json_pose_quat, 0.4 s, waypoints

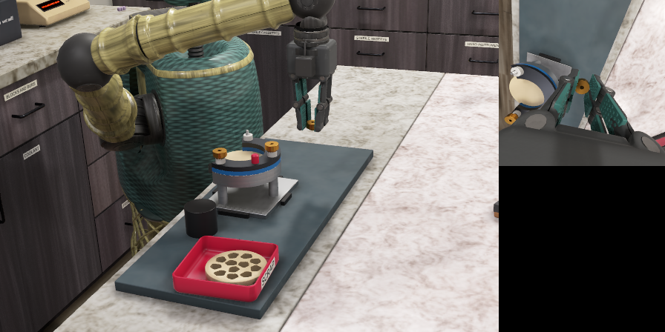R 758 28 1178, 0 0 -100, 67 74 0, 21. Camera 2058 -535 1700, -87 29 -40, 34 94 -5
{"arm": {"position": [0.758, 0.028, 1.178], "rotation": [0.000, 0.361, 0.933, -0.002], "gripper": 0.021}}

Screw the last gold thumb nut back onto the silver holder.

{"arm": {"position": [0.719, -0.032, 1.199], "rotation": [-0.003, -0.070, 0.998, -0.003], "gripper": 0.001}}
